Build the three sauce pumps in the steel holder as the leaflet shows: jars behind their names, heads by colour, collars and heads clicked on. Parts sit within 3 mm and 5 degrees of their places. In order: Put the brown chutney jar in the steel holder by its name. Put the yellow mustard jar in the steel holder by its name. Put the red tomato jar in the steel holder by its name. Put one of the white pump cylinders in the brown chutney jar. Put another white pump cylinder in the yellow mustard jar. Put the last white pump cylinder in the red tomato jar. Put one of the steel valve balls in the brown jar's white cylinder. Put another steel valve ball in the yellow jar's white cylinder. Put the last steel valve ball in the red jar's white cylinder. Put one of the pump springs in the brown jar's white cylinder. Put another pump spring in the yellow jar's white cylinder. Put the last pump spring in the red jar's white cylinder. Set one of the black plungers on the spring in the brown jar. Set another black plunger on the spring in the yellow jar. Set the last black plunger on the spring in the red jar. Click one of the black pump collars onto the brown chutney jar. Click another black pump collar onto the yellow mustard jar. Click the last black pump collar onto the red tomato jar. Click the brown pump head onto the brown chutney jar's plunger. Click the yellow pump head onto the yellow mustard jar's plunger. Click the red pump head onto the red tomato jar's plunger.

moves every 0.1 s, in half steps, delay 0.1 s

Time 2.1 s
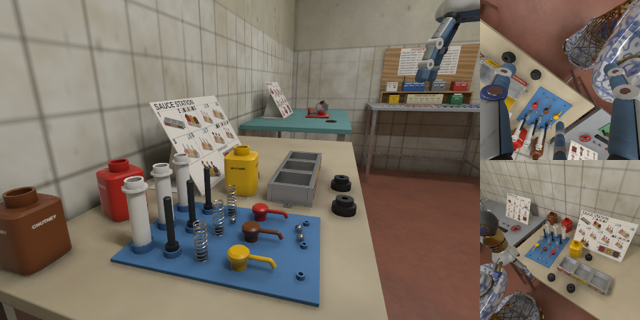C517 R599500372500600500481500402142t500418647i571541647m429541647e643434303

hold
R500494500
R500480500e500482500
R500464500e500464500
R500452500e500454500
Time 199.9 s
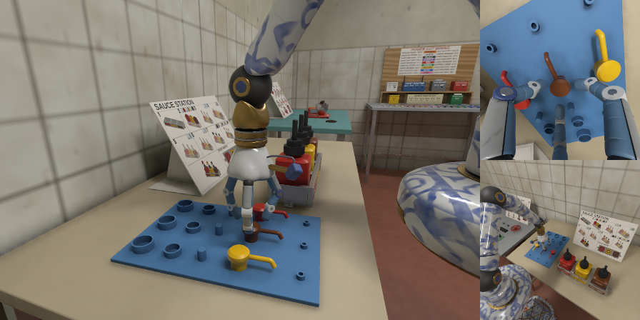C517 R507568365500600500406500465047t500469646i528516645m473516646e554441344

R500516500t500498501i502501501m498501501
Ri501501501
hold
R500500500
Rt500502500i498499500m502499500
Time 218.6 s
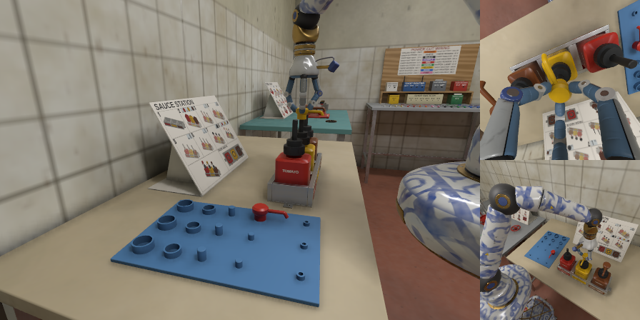C517 R549522449501600499405500470031t500477645i520512645m480512645e576431378

Rt500517493i477487488m522487488
hold
Rt500517492i477487487
hold
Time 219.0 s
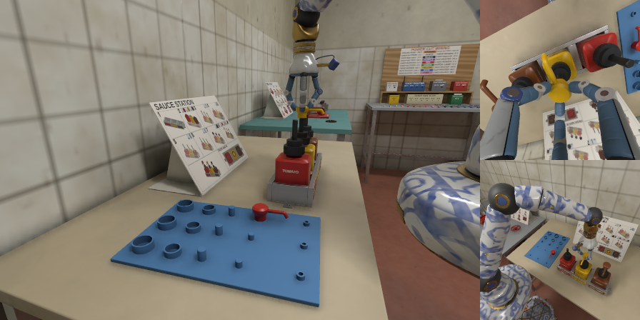C517 R549521449501600499405500470032t500476646i521512646m480511645e576430378

hold
R500504500t500509497i488493495m512493495
R500508500498500501500t500500501i499500500m501500500
Rt500499500i501500500m499500500
Rt500499500i501501500m499501500
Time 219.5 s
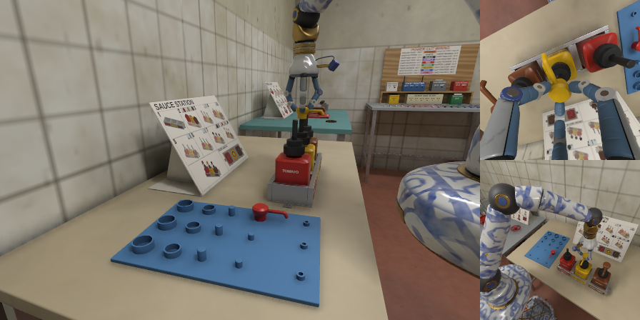C517 R549522449501600499405500470033t500475646i521512646m479512646e576431378

R500500500t500498499i501501499m499501499
R500498500t500498499i502501499m498501499
R500480500t500494500i505503500m494503500
R497460495m495503501
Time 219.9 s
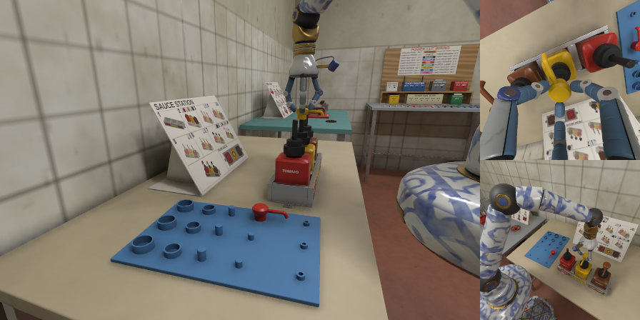C517 R549522449500600498405500470039t500472646i524514646m477513645e576431378

R481456465i504502501e508480465
R463464431e510474447
R448482405500498500500m499501500e513474439
R442500392500496500500
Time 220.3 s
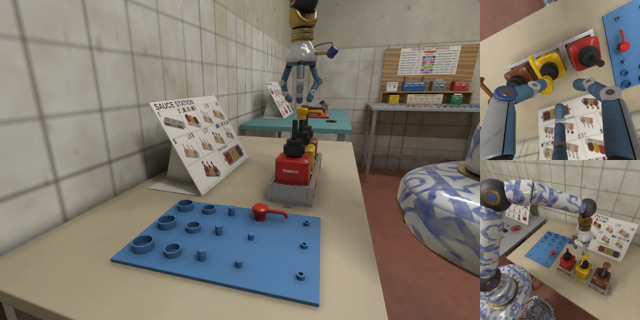C517 R544514440500600499405500470048t500468646i528516647m472516646e578427372

R437512386500496500500
R435518382
R436528384500498500500
R439538390500496500500
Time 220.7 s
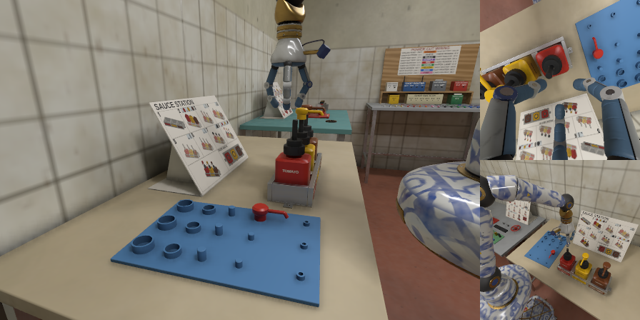C517 R531516416500600500405500468049t500468646i528516647m472516646e581423360

R442552397
R449566407498498501500
R459582422498498501500e455522475
R466592438
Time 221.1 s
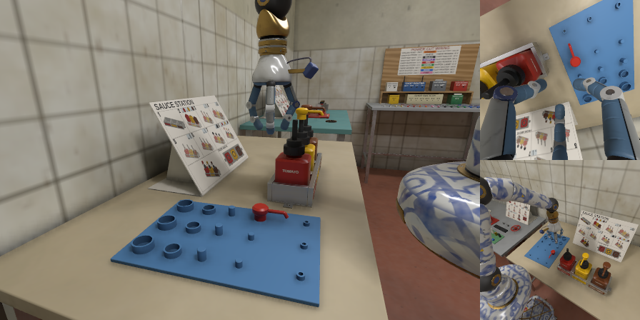C517 R519529395501600500406501466049t500468646i528516647m472516646e577424353

R474600455499498503500
R483602468
R490600483
R494592492
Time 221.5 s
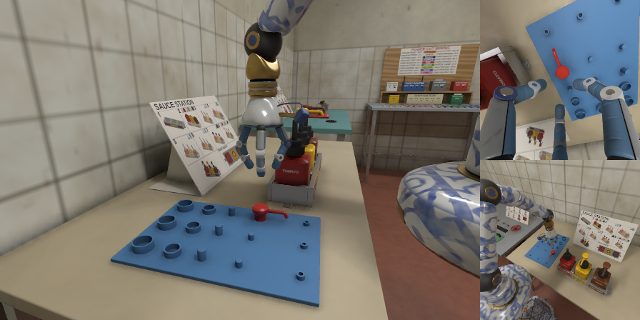C517 R514550386500600500406500465049t500468646i528516647m472516646e565431351

R496574497
R500552500
R501526502
hold
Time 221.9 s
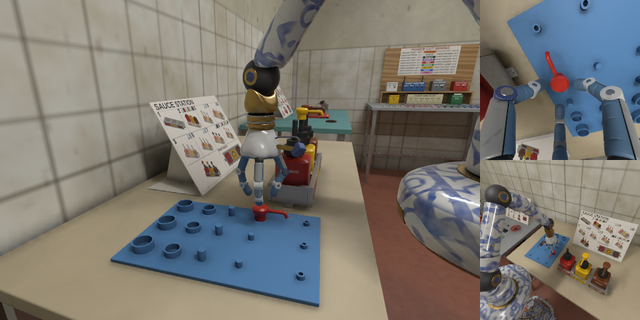C517 R513564385500600499406500465049t500468646i528516647m472516646e556438353

hold
hold
hold
R500514500
R498528501
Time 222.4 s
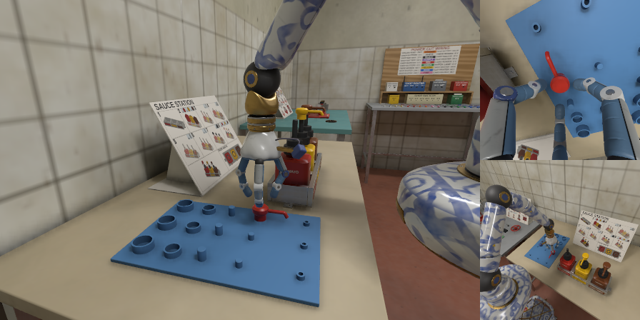C517 R513564385500600499406499465049t500468646i528516647m472516646e556439354

R498532501
R500528500
R500518500
R500506500
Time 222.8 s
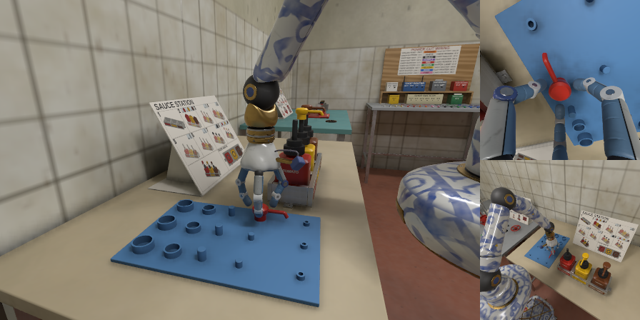C517 R513571385500600499406500465049t500468646i528516647m472516646e553442355

hold
hold
Rt500502500i497499500m502499500
Rt500504500i496498500m504498500
Ri496498500
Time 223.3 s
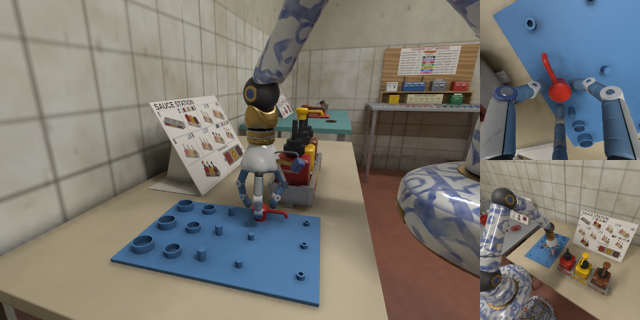C517 R513571385500600499406500465048t500468646i528516647m472516646e553443356

Rt500504500i496497500m504498500
Rt500504500i496497500m504498500
Rt500504500i496497500m504498500
Rt500504500i495498500m504498500
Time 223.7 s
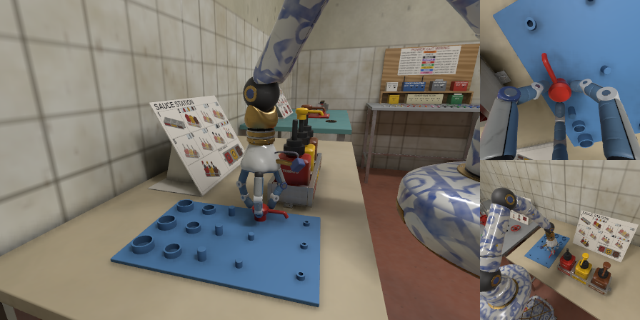C517 R513571385500600499406500465038t500473646i523513647m476514646e553443356

Rt500499500i500500499m504498500
Rt500505498i492495496m507496497
Rt500516493i479488489m519489490
Rt500521491i474486486m523486486
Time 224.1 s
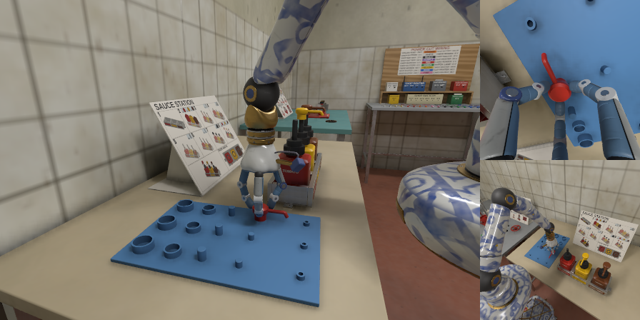C517 R513571385500600499406500465034t500474646i521512646m479512646e553442356

Ri476487487
hold
R500498500i478486487m523487487
R500492500
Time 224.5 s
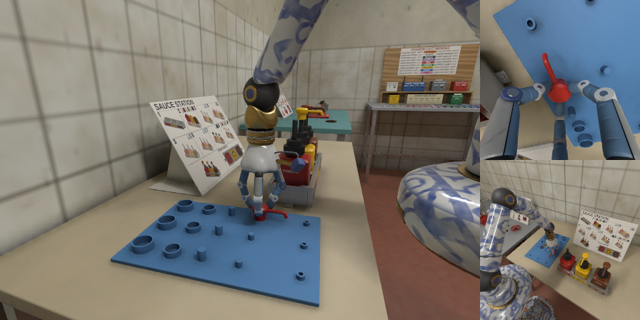C517 R513571385500600499406500465031t500476646i520512646m479512646e553443356

R500474500
R502452499e521476479
R503426501e535462475
R504406503t500520491i476485486m524486486
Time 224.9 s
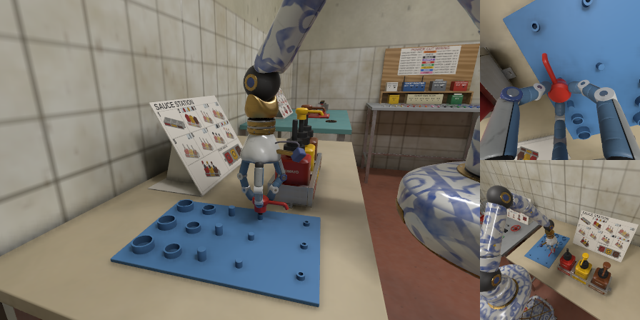C517 R513564385499600499406499465031t500476646i520512646m480512646e555440354

R506394508502502499500t500523489i473483483m527484483
R507390510t500525487i470482480m530483480
R509390514t500526486i469481479m531482479
R512388521
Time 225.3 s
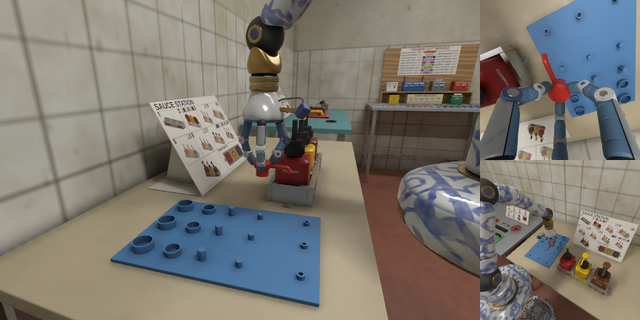C517 R514542386499600500406499465031t500476646i520511646m480512646e567429350

R520390533499502498500
R526392541
R536402558499502498500
R547412575499502498500
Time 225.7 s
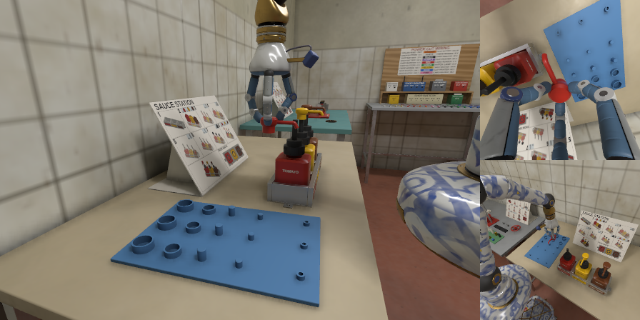C517 R519519393499600500406499466031t500476646i520512646m480512646e579422351

R556432591499504498500
R562454599499504498500
R562478597
R553498583499502498500e489508523
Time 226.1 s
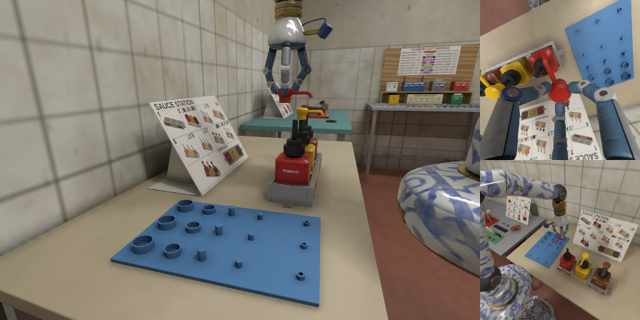C517 R531506412499600499405499468031t500476646i520512646m480512646e586420356

R532518553
R516532524502502499500t500521490i476484485m525484484
R504524505t500518492i479485488m522486487
Rt500520491i477484486m524485485
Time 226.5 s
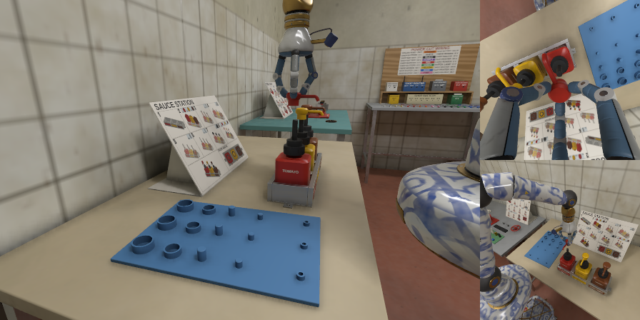C517 R537510422500600499405499469031t500476646i520512646m480512646e584421360

R500500500t500519492i478485488m522486487
hold
hold
R503514496
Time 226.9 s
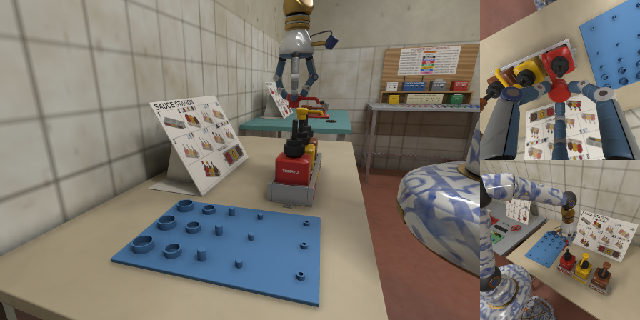C517 R537511422500600499405500470031t500475646i520511646m480512646e584421360

R506526493502498499500
R506532493
R504532494
R501528497
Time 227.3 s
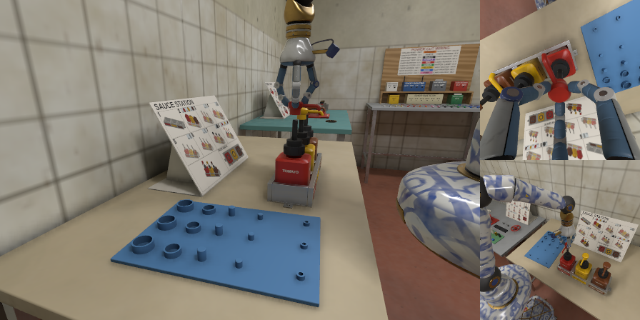C517 R538516421500600500405500469031t500475646i520511646m480512646e583421360

R502522499
R502520499
R502520499
R500524500t500522489i475484484m524484484
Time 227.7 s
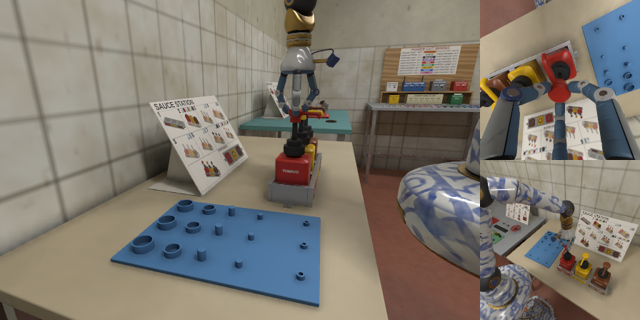C517 R538521420500600500405500469031t500475646i520511646m480512646e582422360

R499526498499500498500t500524487i472483482m527483482
R499524498t500527485i469481479m530481479
R499512498t500526486i468482478m530482479
R500500500t500526487m530483480
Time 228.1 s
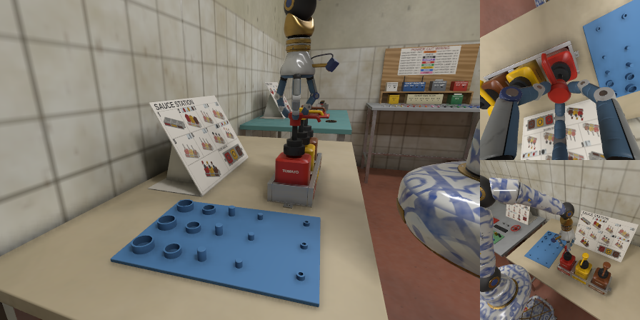C517 R538523421500600500405501469031t500476645i520511645m480511645e580423361

R500490500
R500488500
Rt500521490i474485484m525485485
Rt500518492i477487487m522487488
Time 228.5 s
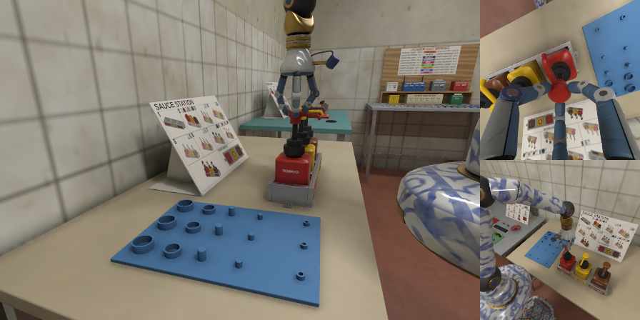C517 R538521420501600500405501469031t500476645i520511646m480512645e581423361

hold
hold
R499504498t500514494i482490491m518490491
R499508498t500505499i494496498m506496498
R500506500t500499500i501500500m499500500
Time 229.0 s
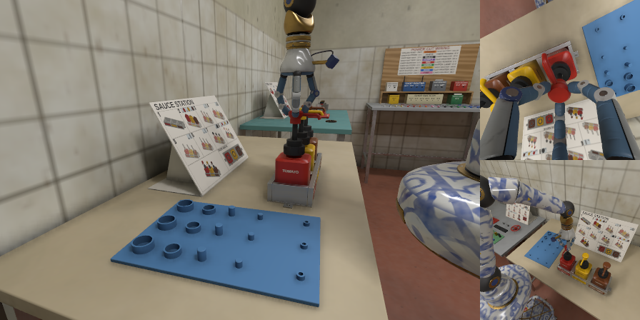C517 R538521420501600500405501469031t500475646i520511646m480512646e581423361

Rt500499500i501501500m499501500
Rt500499499i501501499m499501499
R500498500t500498499i501501499m499501499
R500480500t500494500i506503500m495503500
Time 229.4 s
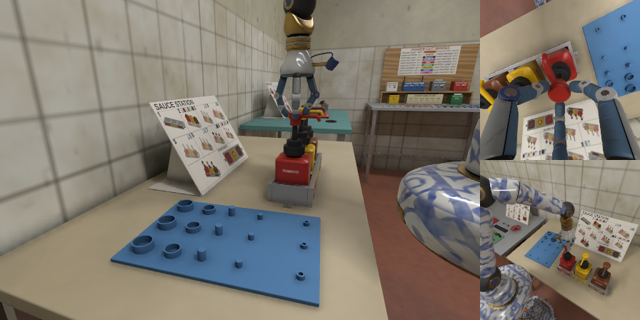C517 R538522420501600500405501469036t500473646i522513646m477513646e581423361

R502456499t500488501i512507501m489506501
R505428496t500484501i515509501m485509501
R511412490i512507501
R533416471i508504500m492505500
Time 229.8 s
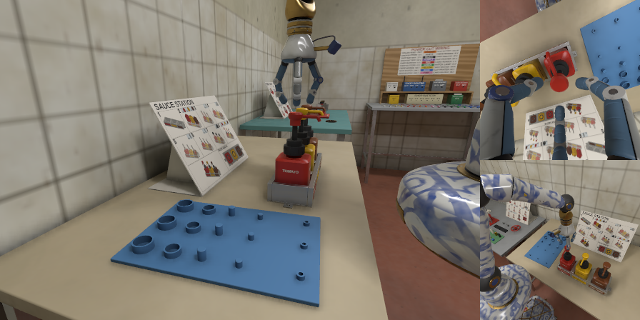C517 R539511420501600500405501469064t500459647i534520647m466520646e585421359

R554430450i504502500
R567450440
R567466440
R554478450
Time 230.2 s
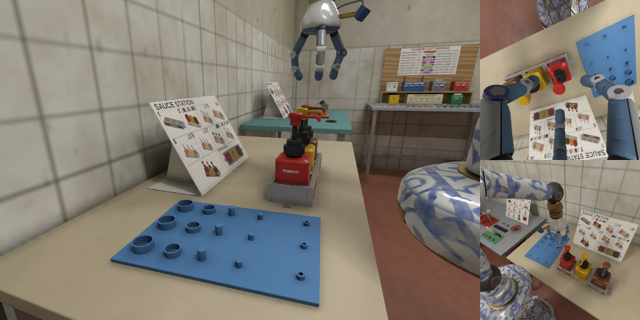C517 R550498409500600501405500469074t500455647i539522647m461523646e604415354

R538486464
R520494482
hold
hold
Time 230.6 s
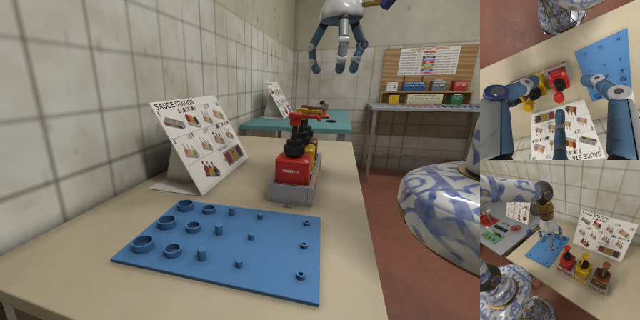C517 R557495403500600501405501469075t500455647i539522647m461523646e618414352

hold
R493504508500492500500t500503500i497499500m502499500
R482510518500484500500t500505500i495498500m504497500
R471518527500474500500t500505500
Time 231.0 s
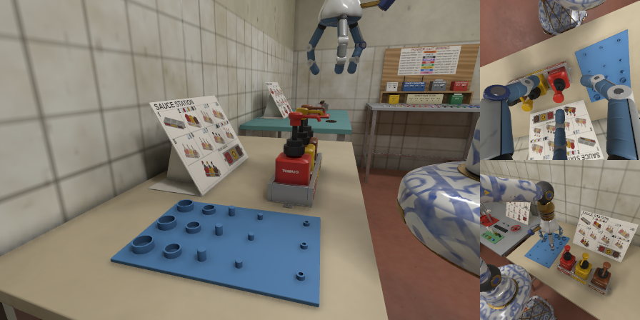C517 R555495404501600500406501465072t500456647i538522647m461522646e617414352

R463522533500468500500t500505500i495497500m504498500
R462524536500464500500t500504500m504498500
R461524539501462502500t500504499i495497498m505497499
R461524539501462502500t500512497i485491495m515491496
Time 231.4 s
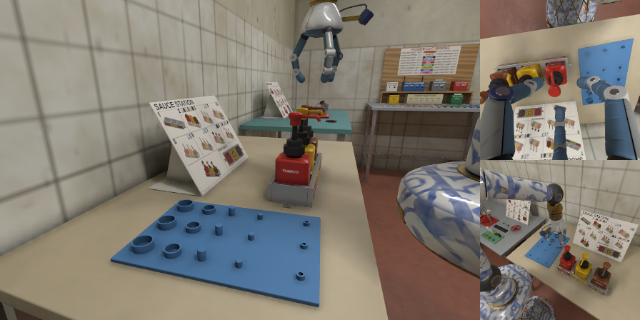C517 R548500411501600500417501444061t500462647i533519647m466520646e604415354

R460526537501464502500t500502500i497498500m502499500
R463534533501468502500t500497501i503502501m498502501
R470542530501472502500e445520515
R480542518501482502500
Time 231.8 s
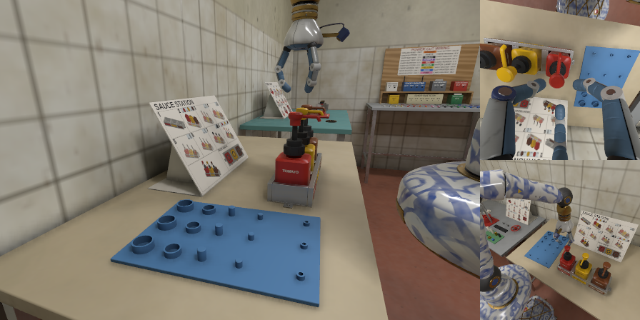C517 R540507419501600500434500425053t500465646i529517646m470517646e590419358

R490536507501492502500
R498520501
R503506501
hold
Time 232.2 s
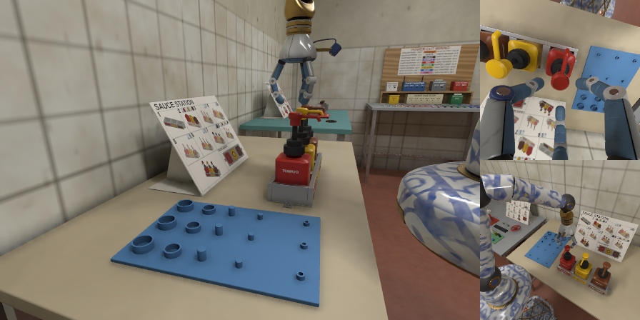C517 R538513421500600500439500421057t500463647i531518646m469519646e584421360

hold
R500518500
R502540499
R500562500
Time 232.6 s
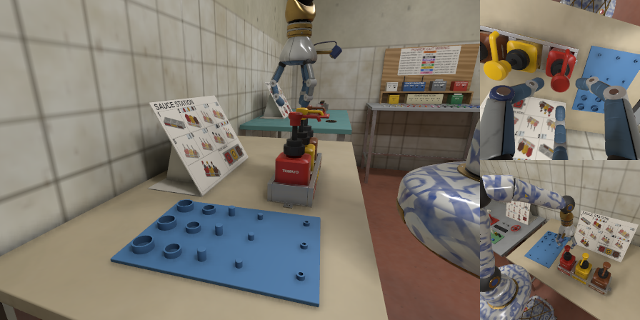C517 R538516421500600500438500421057t500463647i531518646m469519646e584421360

R500578500
R500584500
R500580500
R500562500
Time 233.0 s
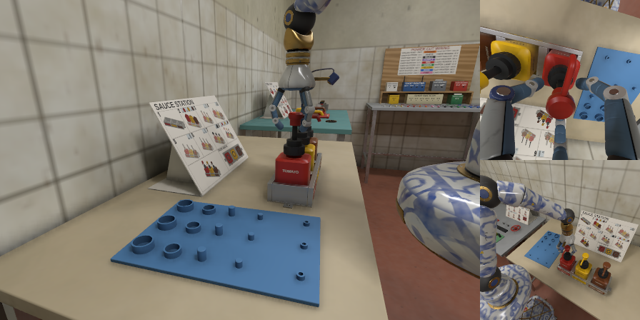C517 R539532421500600500438500421057t500463647i531518646m469519646e578425363

R500544500
R502524499
hold
hold
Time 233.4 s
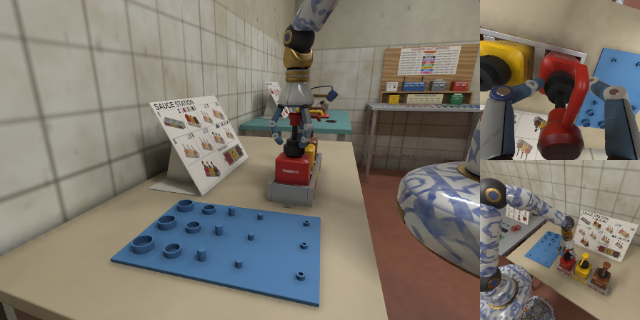C517 R539541421500600500438500421057t500463647i531518646m469519646e573428366

hold
Rt500505500i497498500m503497500
hold
Rt500505500m504498500
Rt500505500i497498500m504498500
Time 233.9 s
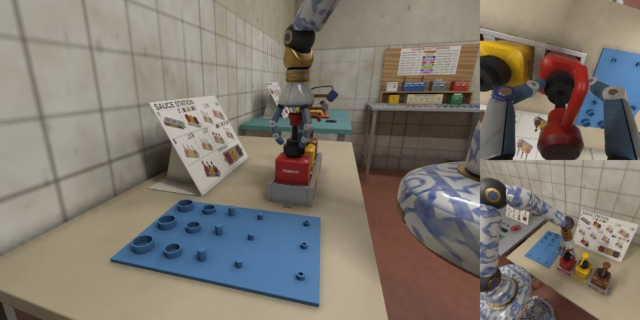C517 R539540421500600500438500421052t500467646i530517646m470517646e573428366

Rt500505500i497498500m504498500
Rt500505500i497498500
Rt500505500i497498500m503498500
Rt500500501i497498500m503498500
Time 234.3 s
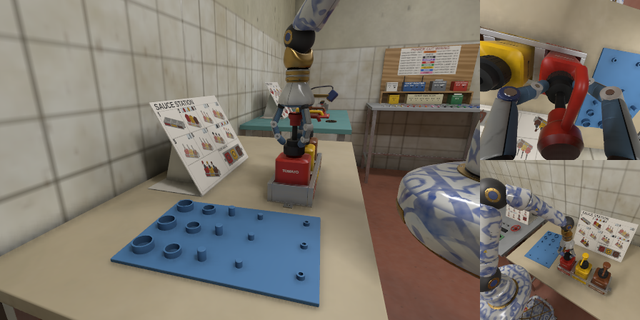C517 R539540421500600500438500421043t500472647i526515646m475515646e573428366

Rt500499500i497498501m503498501
Ri497498500m501500500
Rt500512495i489494495m511494495
Rt500523490i477487487m524486486
Rt500529485i468482479m533481478
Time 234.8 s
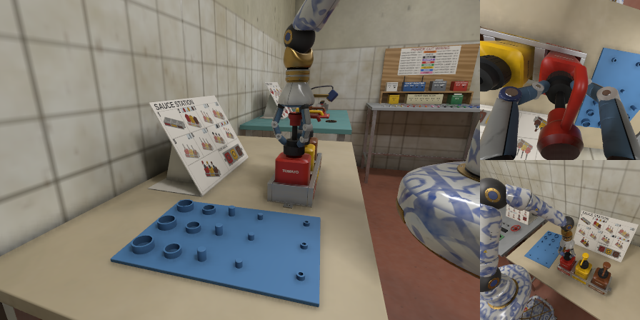C517 R539540421500600500438500421037t500474646i523513646m477513646e573428366

Rm532482479
R500496500t500527486
R500494500t500526487i470481480
R500494500
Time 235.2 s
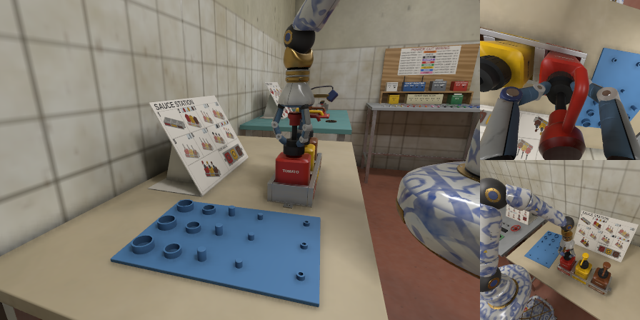C517 R539540421500600500438500421034t500476645i522514645m478513646e573428366

hold
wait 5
R500496500
hold
R499496498
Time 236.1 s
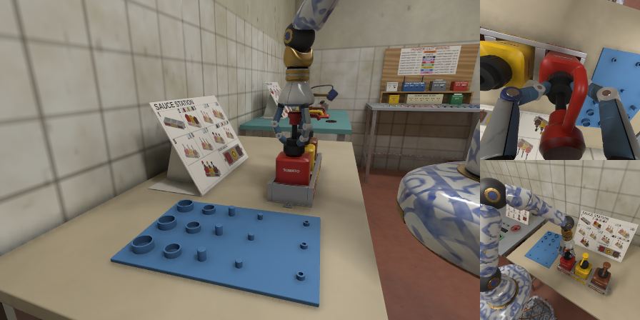C517 R539540421500600500438500421034t500476645i523513645m478513646e574427365

R499496498
R500496500
hold
hold
hold
